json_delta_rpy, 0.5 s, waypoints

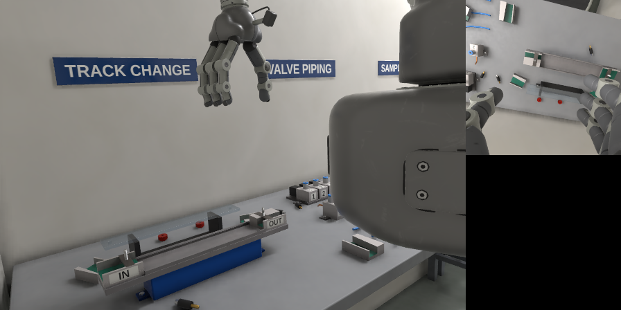R 456 -273 374, -1 0 -100, 30 96 0, 120, tips 0 -75 176, 30 68 178, 0 68 178, -30 68 178. Base. Camera 111 346 361, 51 -84 -17, -86 -51 -7

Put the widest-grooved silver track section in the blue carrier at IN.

{"arm": {"position": {"x": 80.7, "y": 78.6, "z": -59.4}, "rotation": {"roll": 0.2, "pitch": -0.5, "yaw": -20.3}, "grip": 0.59, "thumb": {"thumb_x": 0.0, "thumb_y": 15.5, "thumb_z": -0.4}, "index": {"index_x": 0.0, "index_y": -15.8, "index_z": 0.0}, "middle": {"middle_x": 0.0, "middle_y": -15.8, "middle_z": 0.0}, "ring": {"ring_x": 0.0, "ring_y": -15.8, "ring_z": 0.0}}}
